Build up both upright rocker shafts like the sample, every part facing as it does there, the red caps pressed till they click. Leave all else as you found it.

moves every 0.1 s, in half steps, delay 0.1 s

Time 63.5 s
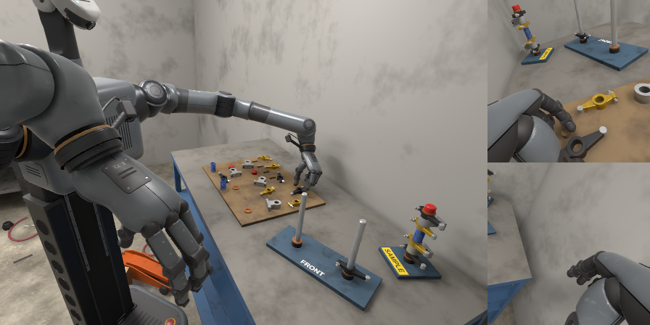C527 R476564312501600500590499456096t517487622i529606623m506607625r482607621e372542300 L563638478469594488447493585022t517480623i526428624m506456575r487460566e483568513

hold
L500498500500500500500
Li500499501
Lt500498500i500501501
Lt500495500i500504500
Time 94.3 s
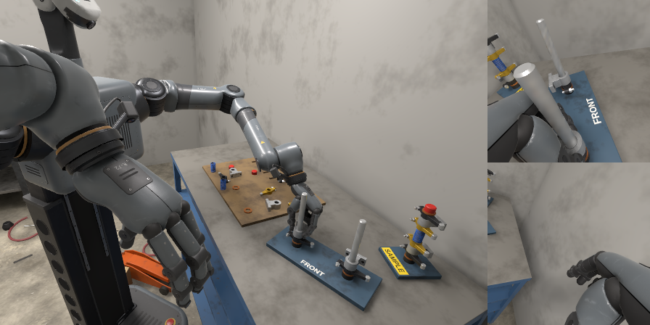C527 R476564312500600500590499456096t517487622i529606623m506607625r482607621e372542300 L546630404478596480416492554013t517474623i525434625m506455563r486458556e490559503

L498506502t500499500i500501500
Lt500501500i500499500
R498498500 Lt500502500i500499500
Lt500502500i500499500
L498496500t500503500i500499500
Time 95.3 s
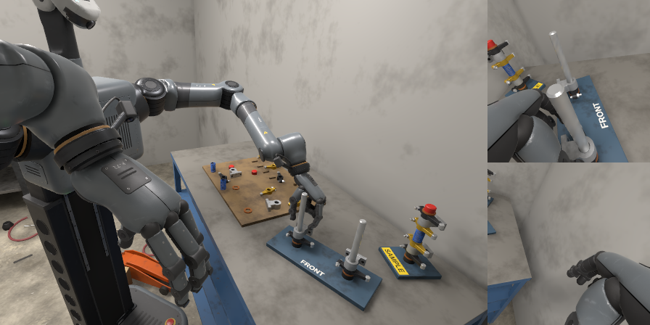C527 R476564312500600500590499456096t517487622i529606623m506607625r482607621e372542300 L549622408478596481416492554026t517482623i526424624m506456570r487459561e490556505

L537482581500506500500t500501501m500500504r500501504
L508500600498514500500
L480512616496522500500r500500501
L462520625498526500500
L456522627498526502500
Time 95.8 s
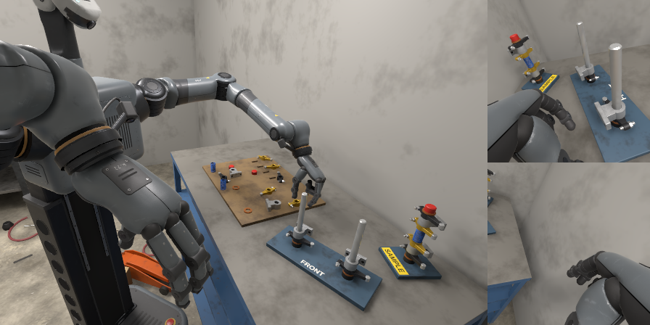C527 R476564312500600500590499456096t517487622i529606623m506607625r482607621e372542300 L551621433475595482424493564026t517483624i526425624m506456574r487460566e482550516

L454522627498526502500
L456524625498528502500
L456524621498528504500
L460522613498526504500
L470516587498520502500
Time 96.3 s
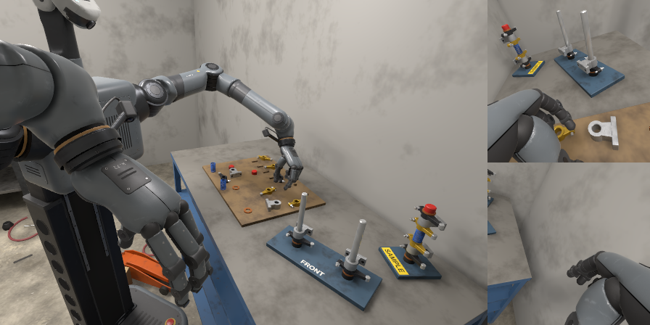C527 R476564312500600500590499456096t517487622i529606623m506607625r482607621e372542300 L539627467470594486442493581026t517483624i526425624m506456575r487460567e469544528

L479512558498514502500
L489508530
hold
L498500500
hold
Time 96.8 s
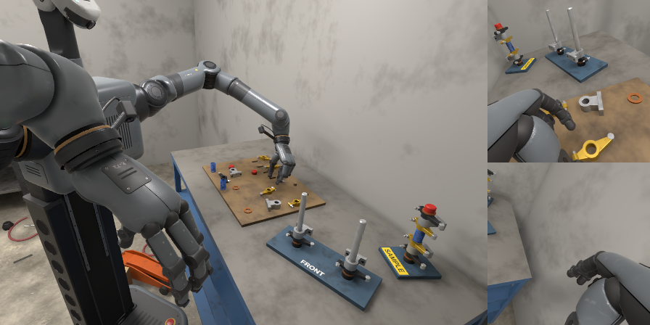C527 R476564312500600500590499456096t517487622i529606623m506607625r482607621e372542300 L536629478468594487449494586026t517483624i526425624m506456575r487460567e466542530

L498502500
L490516494
L482532486
R502500500 L480540486
L484540490e508508496
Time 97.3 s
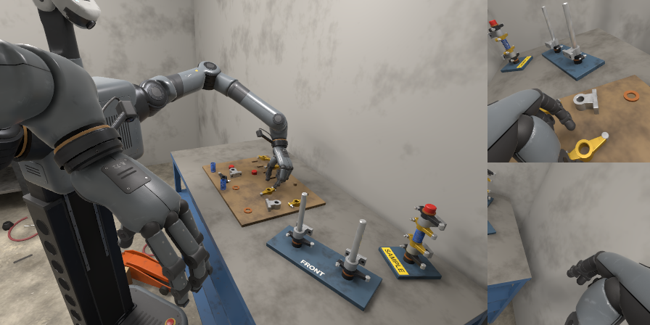C527 R476564312500600500590499456096t517487622i529606623m506607625r482607621e372542300 L533633476468594488449494586026t517483624i526425624m506456575r487460567e466543530

L492536494
L498526498
L498516500502500500500
hold
R498500500 L500500498
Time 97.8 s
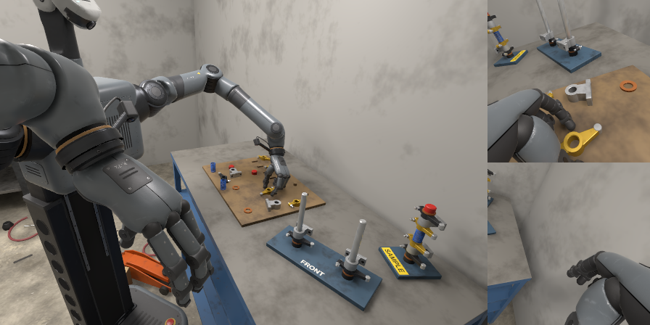C527 R476564312500600500590499456096t517487622i529606623m506607625r482607621e372542300 L531641475468594488449493586026t517483624i526425624m506456575r487460567e468545529

Li500500501
Lt500497500i500501501
Lt500494500i500504501
Li500505500
Lt500495500i499507500
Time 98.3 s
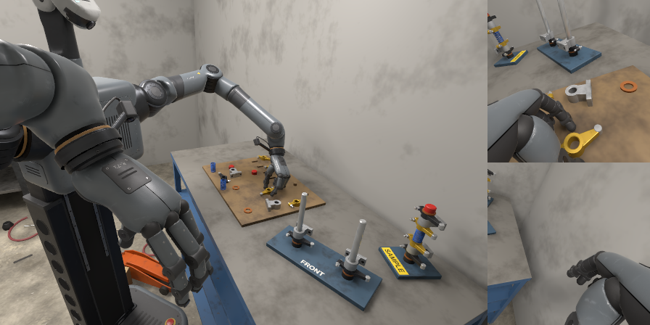C527 R476564312500600500590499456096t517487622i529606623m506607625r482607621e372542300 L531640475468594488449493586021t517479624i526427626m506456575r487460567e468545529

Lt500495500i499507500
Lt500495500i499507500
Lt500495499i499508499
L498502502t500500499i499508499
Lt500496499i499506498
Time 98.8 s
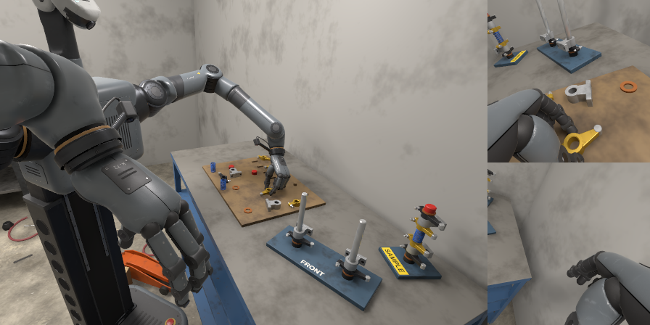C527 R476564312500600500590499456096t517487622i529606623m506607625r482607621e372542300 L531640475468594488449493586012t517474624i525435626m506456575r487460567e468545529

Lt501489498i499511497m500500498r500500498
Lt502482496i499515495m500500497r500500497
Lt502482495i499516494m500500497r500500497
L500498502i499517494m500500497r500500497
L500486500m500500497r500500497
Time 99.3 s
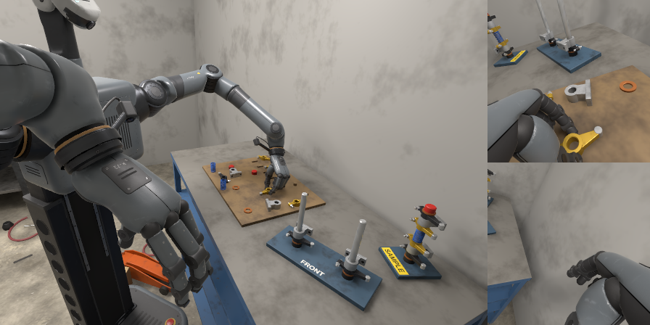C527 R476564312500600500590499456096t517487622i529606623m506607625r482607621e372542300 L531640475468594488449493586009t515472623i525436625m506456571r487460564e468545529

L502466498t504489498i499513496m500500497r500500497
L508438486500494500500t504493499i499509498m500500497r500500497
L511420472500486500500m500500497
L523420446500470500500t503490498i499510497m500500497r500499498
R498500498 L535432421500454500500t503488497i499512496m500500497r500499498
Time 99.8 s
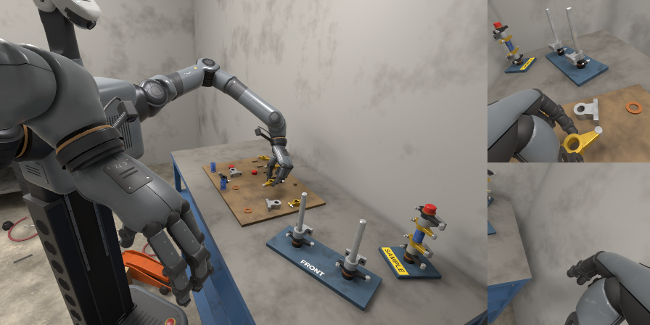C527 R476564312500600500590499456096t517487622i529606623m506607625r482607621e372542300 L533627471469594486442493581011t516473624i525436626m506456567r487460559e465540530

L538448411500448500500t503486496i499513495
L538460411498448500500t503484496i499514495m500499498r500499499
L536466411498450500500t503482495i499517494r500499499
L536464409498450500500r500499499
L536462407500448500500r500499499
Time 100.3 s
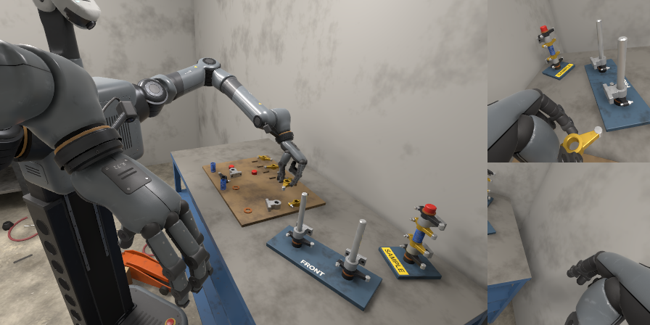C527 R476564312500600499590499456096t517487622i529606623m506607625r482607621e372542300 L544614447478594474412492546010t516472623i525437625m506455563r487458557e467539529

L538460399500442500500
L544458391500438498500e569546439
L548456387500436498500e580550413
L548454383500434500500e582550390
L546456383500434500500e580536365
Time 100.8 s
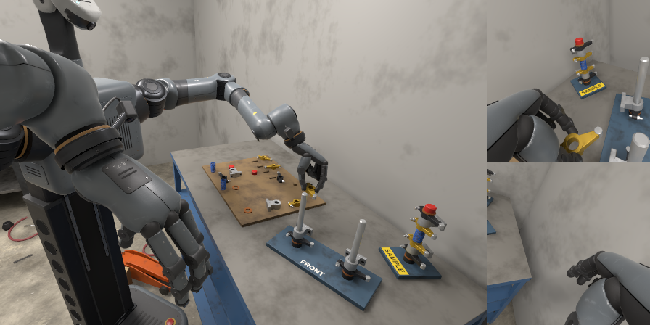C527 R476564312500600499590499456096t517487622i529606623m506607625r482607621e372542300 L556602419496594466401493493010t515472623i525437625m506455563r486457556e483550515

L546458383502434500500e567524345
L544458387502438500500e551506333
L538462395502442500500
L530466415502454498500t505483496
R500498502 L519478444502468498500
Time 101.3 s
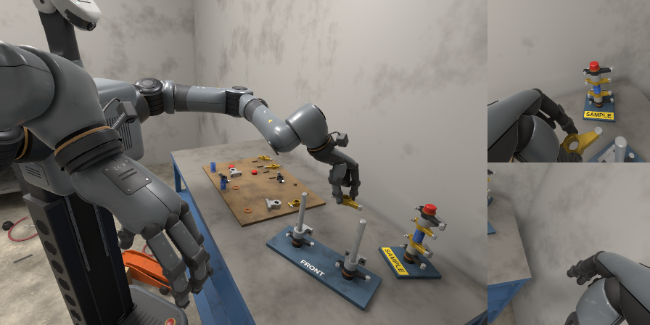C527 R476564312500600499590499456096t517487622i529606623m506607625r482607621e372542300 L568591389514594469420492441010t515472623i525437625m506455563r486457556e498555475

L510490476500482500500
hold
hold
hold
L502502480500498500500
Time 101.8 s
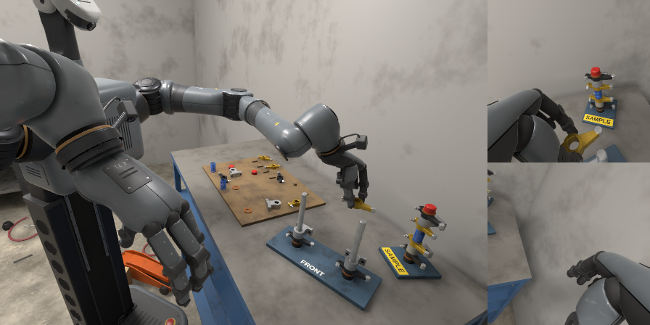C527 R476564312500600499590499456096t517487622i529606623m506607625r482607621e372542300 L570589384518594471427493432010t516472624i525437625m506455563r486457556e498554461

L503504462500496500500
R498500498 L503504454500496500500
R498500498 L505504462500496500500
L506506480
L504512498
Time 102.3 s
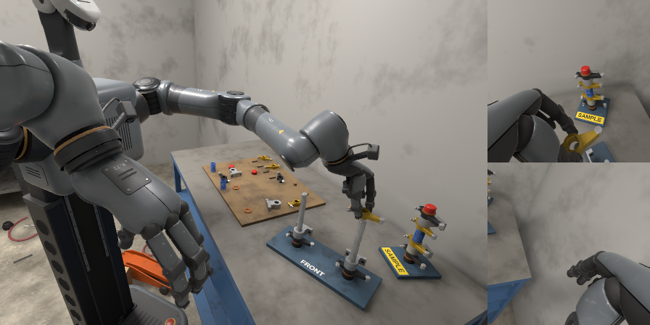C527 R476564312500600500590499456096t517487622i529606623m506607625r482607621e372542300 L571590375518594471429492430010t516472624i525437625m506455563r486457556e496554450

L504514506
L504514508
R500500502 L504514506
L504514502
R498500500 L500512498
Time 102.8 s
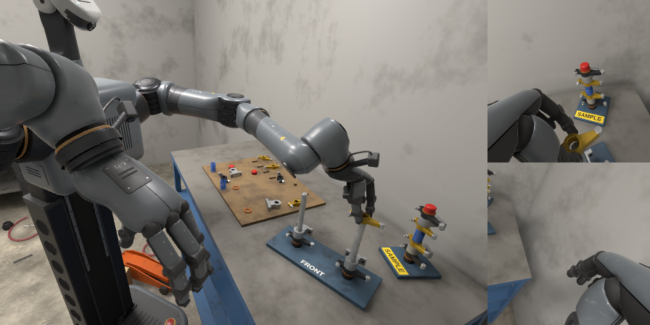C527 R476564312500600500590499456096t517487622i529606623m506607625r482607621e372542300 L573594376518594471429492430010t516472624i525437625m506455563r486457556e495555449

L498512498
L498506500
hold
hold
hold
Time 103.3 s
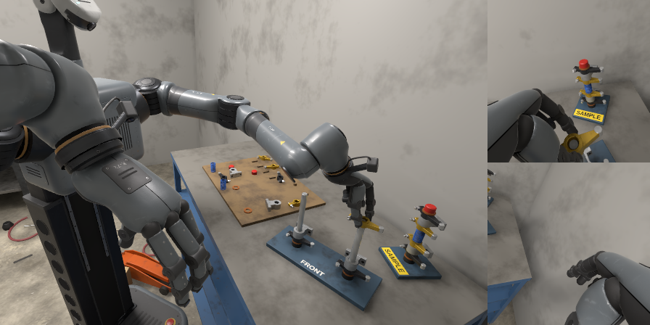C527 R476564312500600500590499456096t517487622i529606623m506607625r482607621e372542300 L572596376519594471429492430010t516472624i525436625m506455563r486457556e495557449

hold
hold
L498498502
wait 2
L498522500
L498548500e498516500
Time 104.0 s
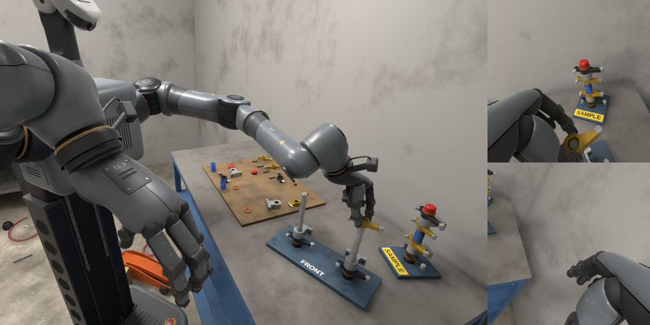C527 R476564312500600500590499456096t517487622i529606623m506607625r482607621e372542300 L572596376519594471429493430010t516472624i525436625m506455563r486457556e495557449

L498570502e498524500
L498582502e496532498
L498586502
R500498500 L498580502500498500500
L498562502
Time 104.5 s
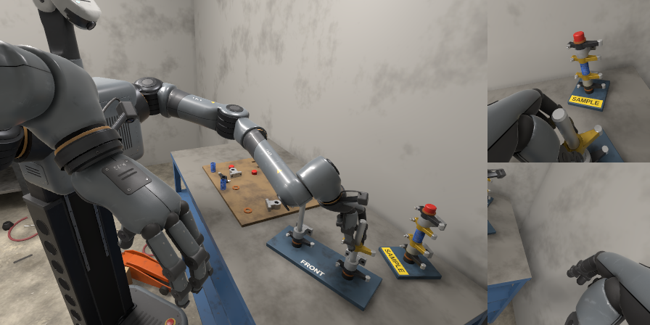C527 R476564312500600500590499456096t517487622i529606623m506607625r482607621e372542300 L573617376518594471429492430010t517472624i525436625m506455563r486457556e494564448

L498542502
L498520502
L498506502
hold
hold
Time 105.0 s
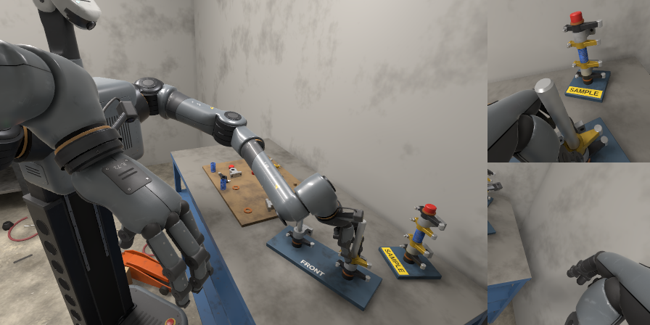C527 R476564312500600500590499456096t517487622i529606623m506607625r482607621e372542300 L572625376519594471430492429010t517472624i525436625m506455563r486457556e492569446

L498500502t503487497i499513496
L498502502t501496499i500505499
Lt500501500i500499500
Li500499500
Lt499501500i500498500
L500496500t500502500i500498500
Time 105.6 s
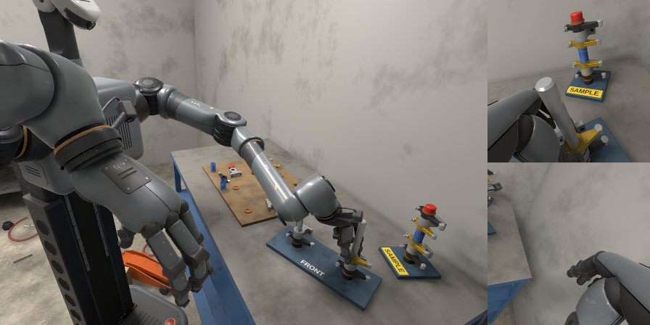C527 R476564312500600500590499456096t517487622i529606623m506607625r482607621e372542300 L572625376519594471430493429013t518474624i525435626m506455563r486457556e492569446

L500474500t500505500i501494500m500501502r500501502
L502444500t500507499i501491499m500501505r500501505
L500406500t500505499i501494499m500500506r500503506e514454514
L500382500i500498500m500500506r500502506e514442510
L500376498m500500506r500501505e508444504
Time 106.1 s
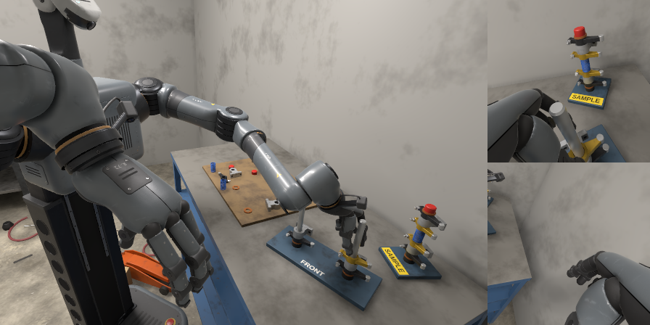C527 R476564312500600500590499456096t517487622i529606623m506607625r482607621e372542300 L572614376519594471430493429023t517480623i526426625m506456568r487459561e494564448

L498394502i500501500m500501505r500500504e504452506
L494424522
L489456548500498500500t499500501
R500500502 L480492584500494500500
L470514613500492500500
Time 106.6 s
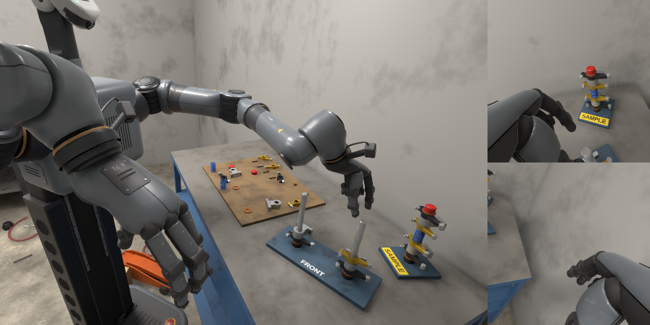C527 R476564312500600500590499456096t517487622i529606623m506607625r482607621e372542300 L571590381519594472430493429023t517481623i526427625m506456574r487460566e497553455

R500498504 L466526629500492500500t500499500
L464530631500492502500e488506630
R500500500 L462532631502492502500
R498500498 L462532627502492502500
L464532627500490502500
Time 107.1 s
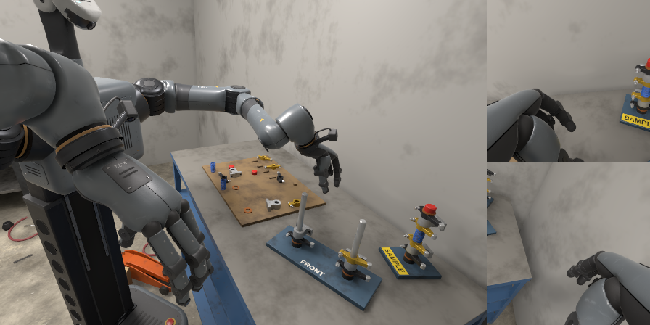C527 R476564312500600500590499456096t517487622i529606623m506607625r482607621e372542300 L562595414522594473436493424022t517480624i526427625m506456574r487460566e496556490

L464532631500490502500
L464532633500492500500e434466605
L464530629500492500500e430456593
R500500500 L462530629502490502500e425446579
L464528627502490502500
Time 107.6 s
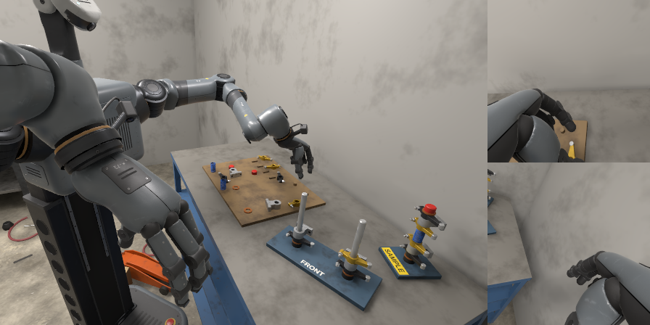C527 R476564312500600500590500456096t517487622i529606623m506607625r482607621e372542300 L553604449524594474442493419022t517480624i526427625m506456574r487460566e480550519

L464530627500492502500
L466526629500492500500
L464528629502492500500
L464528629502492500500
L464528629500492500500
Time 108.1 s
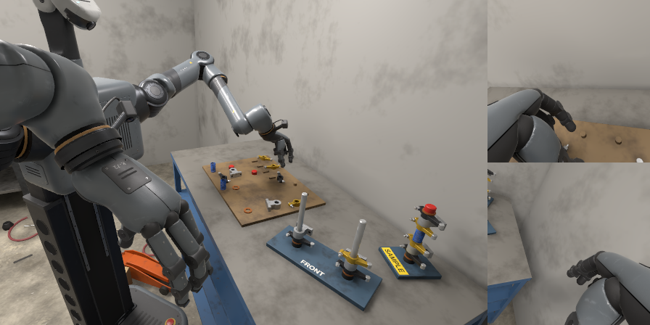C527 R476564312500600500590499456096t517487622i529606623m506607625r482607621e372542300 L544612484526594477449493414022t517480624i526427625m506456574r487460566e458532532

L464528629500490500500
L464528629500490500500
L466528627500492500500
L466528629502492500500
L464528629502492500500
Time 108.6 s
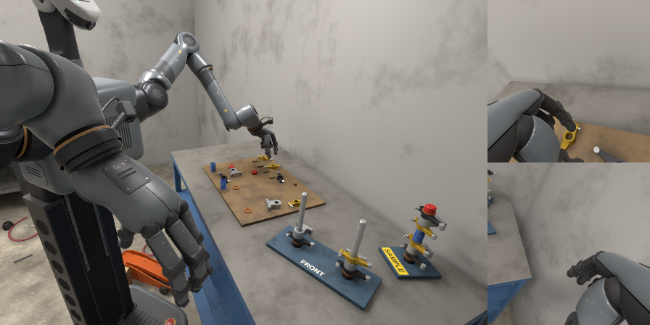C527 R476564312500600500590499456096t517487622i529606623m506607625r482607621e372542300 L534620518527594479456493411022t517480624i526427625m506456574r487460566e444517531

L466528625500492500500
L466526619500492500500
L474520591500492500500
L483512558
L493506528502498500500
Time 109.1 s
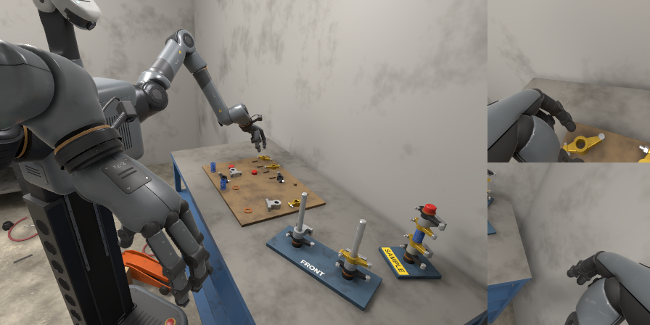C527 R476564312501600500590499456096t517487622i529606623m506607625r482607621e372542300 L526628550529594481462493408022t517480624i526427625m506456574r487460566e441516531

hold
hold
hold
hold
hold
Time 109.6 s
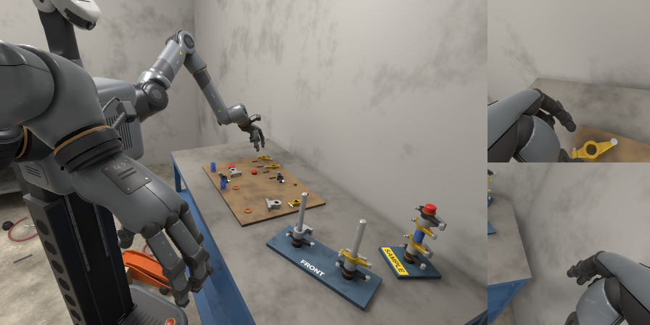C527 R476564312500600500590499456096t517487622i529606623m506607625r482607621e372542300 L525629553529594482463494407022t517480624i526427625m506456574r487460566e441516532

hold
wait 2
L512518496
L522536494
L524546494
L520544496
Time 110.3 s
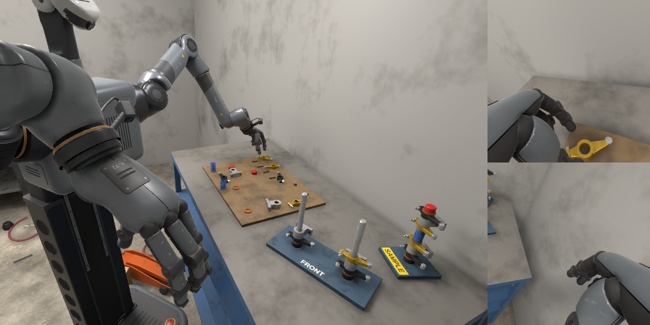C527 R476564312501600500590499456096t517487622i529606623m506607625r482607621e372542300 L528633552529594482463494407022t517480624i526427625m506456574r487460566e444520533

L510538496
L502528498
L498514500
hold
hold
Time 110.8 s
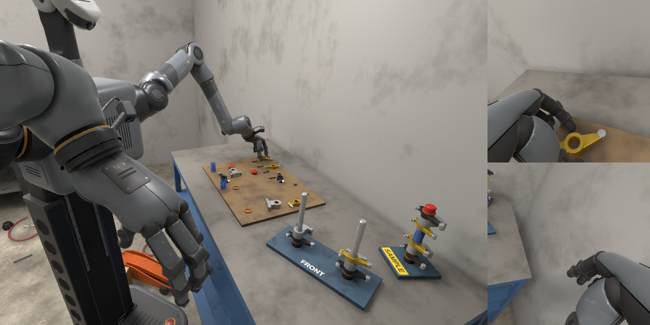C527 R476564312500600500590499456096t517487622i529606623m506607625r482607621e372542300 L530641552529594482463494407022t517480624i526427625m506456574r487460566e449526534

hold
Lt500494500i499505500
hold
Lt500495500
Lt500495500i499505500
Lt500495500i499505500
Li499505500
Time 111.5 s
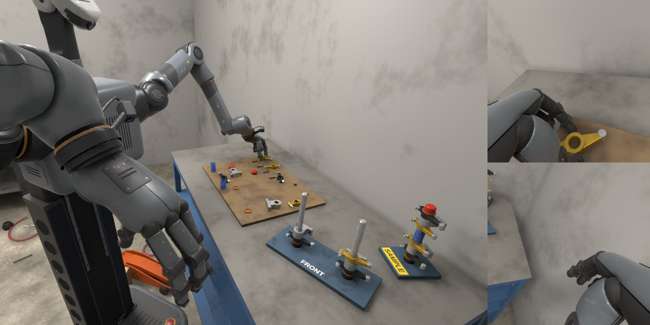C527 R476564312500600500590499456096t517487622i529606623m506607625r482607621e372542300 L530641552529594482463494407014t517475624i525432625m506456574r487460566e448526534

Li500504499
Lt501491497i499509497m500500498r500500498
Lt502485495i499514495m500500497r500500497
Lt501488497i499510497m500500497r500500497
L502492500t501493498i500506498m500500497r500500497
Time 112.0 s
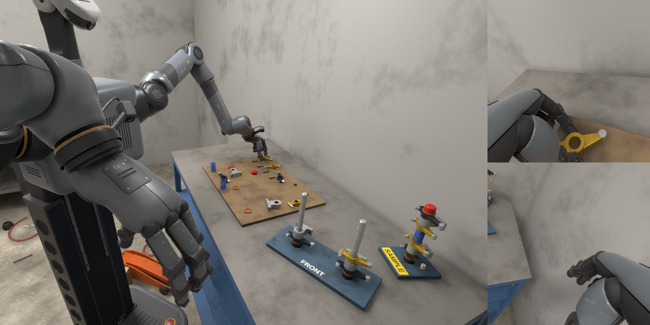C527 R476564312500600500590499456096t517487622i529606623m506607625r482607621e372542300 L530641552529594482463494407010t517472624i525435625m506456573r487460565e448526534

L502478500m500500497r500500497
L502456494m500500497r500500497
L504432480t502493499m500500497r500500497
L509422454500502500500t502492498i499508498m500500497
L515434422500504500500t502490498i499510498m500500497r500499498
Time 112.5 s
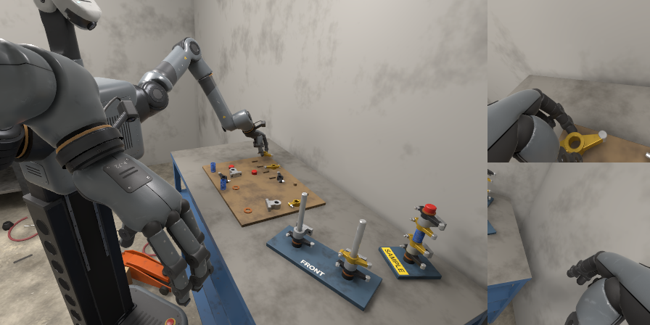C527 R476564312500600499590499456096t517487622i529606623m506607625r482607621e372542300 L530632550529594482463494407010t516472623i525435625m506456568r487460560e445521533

L520448398500504500500t502488497i499511497m500500497r500499498
L526460386500504500500t503487497i499513496m500499498
L526468380500506500500t503486496i499514495r500499499
L526468376498506500500t504485496i499515495m500499499
L524468376498506500500r500499499
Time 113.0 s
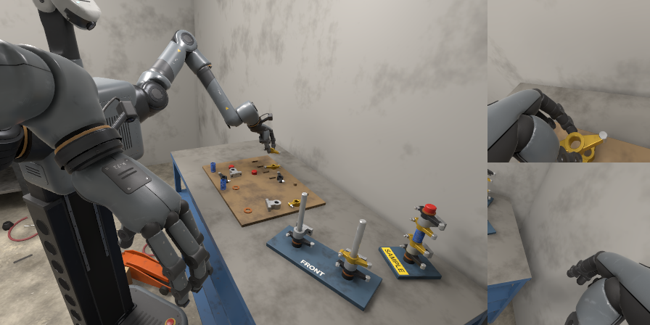C527 R476564312500600499590499456096t517487622i529606623m506607625r482607621e372542300 L536618523528594481459494409010t516472623i525435625m506455564r487459557e443517531

L524468378500506500500r500499499
L524468376500506500500
L520468376500506500500
L514468376498506500500
L510468376498506502500
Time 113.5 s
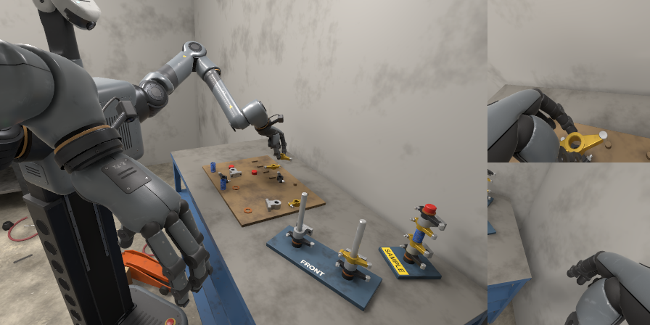C527 R476564312500600499590499456096t517487622i529606623m506607625r482607621e372542300 L541609489527594480455494411010t516472623i525435625m506455563r486457556e454527532

L506468376500506502500e574564477
L502468374500506500500
L498466372500508498500
L494468374500506500500
L494466376500506500500e575546425
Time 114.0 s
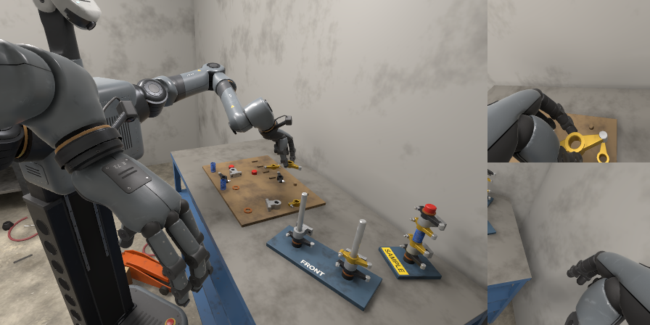C527 R476564312500600499590499456096t517487622i529606623m506607625r482607621e372542300 L542600455526594478449493414010t516472623i525435625m506455563r486457556e474545524

L494466376500506500500e570532413
L494468376500506500500
L494470382498506500500
L494474402498504500500
L495480430498504500500
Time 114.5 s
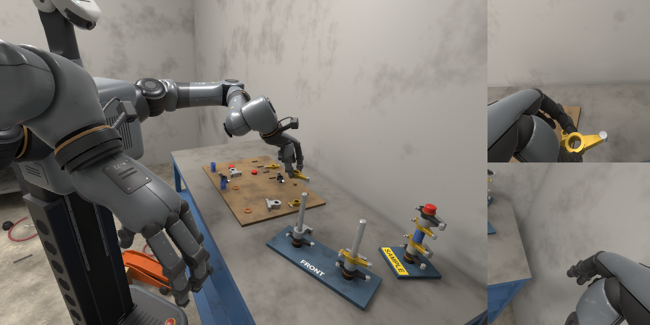C527 R476564312500600499590499456096t517487622i529606623m506607625r482607621e372542300 L541591422524594477445493417010t516472623i525435625m506455563r486457556e492554500

R500498502 L497488462
L498494488
hold
hold
L500500500
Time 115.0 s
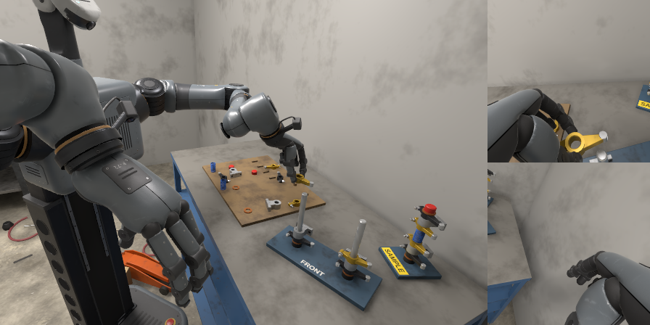C527 R476564312500600500590499456096t517487622i529606623m506607625r482607621e372542300 L540588412524594476444493418010t516472623i525435625m506455563r486457556e495555491

hold
R498500500 L500500494
R498500500 L504504482500498498500
L509506468500494498500
L513508460500492498500
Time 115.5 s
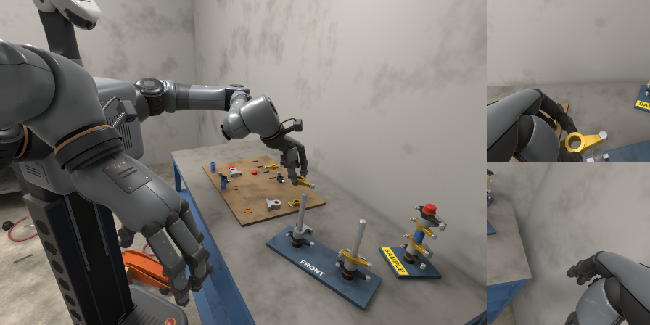C527 R476564312500600499590499456096t517487622i529606623m506607625r482607621e372542300 L540589409525594476445493417010t516472623i525435625m506455563r486457556e496556489

L513508462498494498500
L508510480e504500480
L504512498e500498500
L502512508
R500498504 L502514508
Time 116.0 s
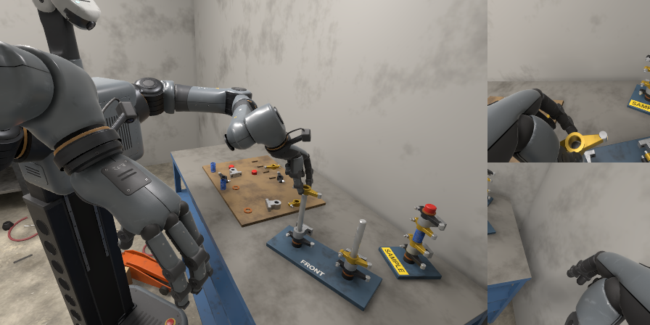C527 R476564312500600500590499456096t517487622i529606623m506607625r482607621e372542300 L543592403526593476447493415010t516472623i525435625m506455563r486457556e497557481

L504514506
L504514504
R498500498 L500512500
L498512500
L500506498
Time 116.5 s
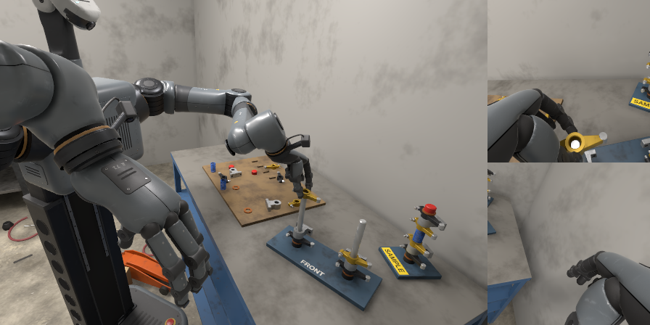C527 R476564312500600500590499456096t517487622i529606623m506607625r482607621e372542300 L543596404526593476447493415010t516472623i525435625m506455563r486457556e497558482

L500502498
hold
Lt505485496
L500504500
L500524500
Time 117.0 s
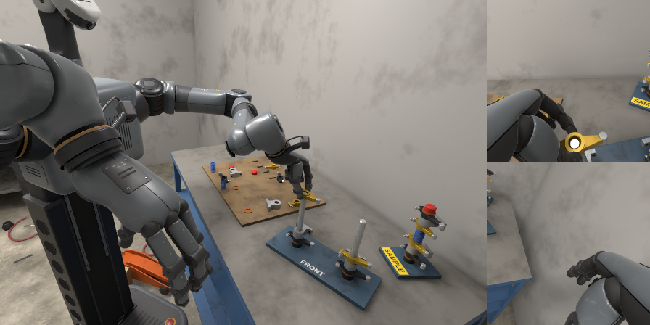C527 R476564312500600500590499456096t517487622i529606623m506607625r482607621e372542300 L543597404526593476447493415010t516472623i525435625m506455563r486457556e497559482

L500548500
L500570500
L500582500e496528498
L500588500e496528496
L500582500e496530492
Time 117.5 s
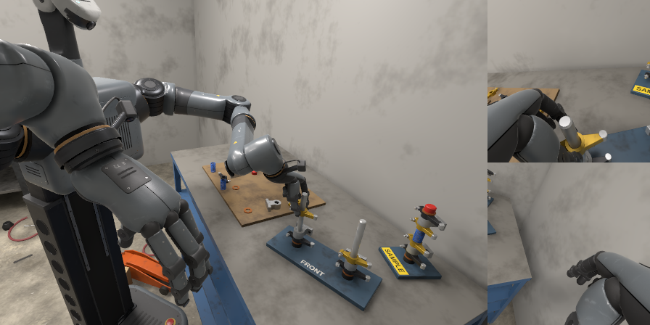C527 R476564312500600500590499456096t517487622i529606623m506607625r482607621e372542300 L543613404526593476447493415010t517472623i525435625m506455563r486457556e496564482

L500562500
L500542500
L500522500
R500500500
hold
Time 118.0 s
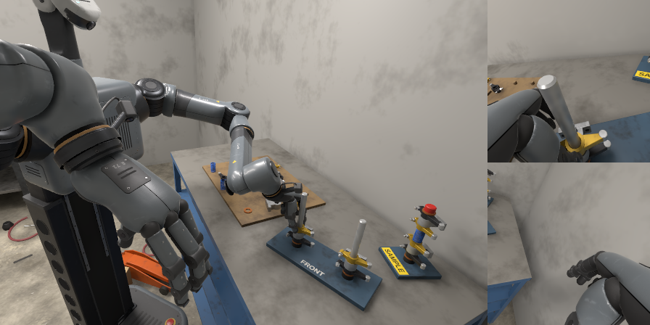C527 R476564312501600500590499456096t517487622i529606623m506607625r482607621e372542300 L543625404526593476447493415010t517472623i525436625m506455563r486457556e495570482

hold
L500504500t502492498i499507498
Lt500499500i500500501
Lt500501500i500499500
Lt500502500i500499500
L502506500500498502500t500502500i500498500
R502500500 L500502500t500503500i500497500
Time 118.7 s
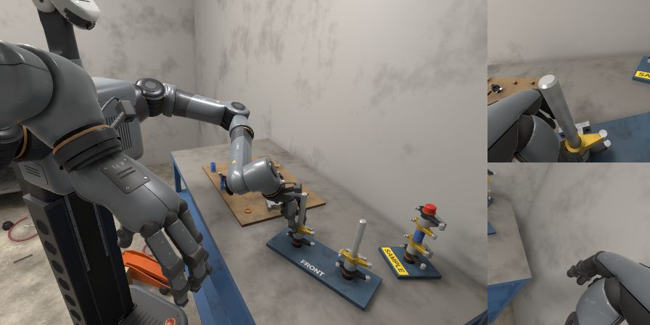C527 R476564312501600500590499456096t517487622i529606623m506607625r482607621e372542300 L543625404527593476447493415013t516474624i525434625m506455563r486457556e495570482

L498482502t501507500i501492500m500501504r500501504
L494458506t501506500i501491500m500500506r500501505
L476448522t500503500i500495500m500500506r500501505
L455452543500502500500i500499500m500500506r500501505e495474550
L449466553500508500500i500501500m500501505r500501505
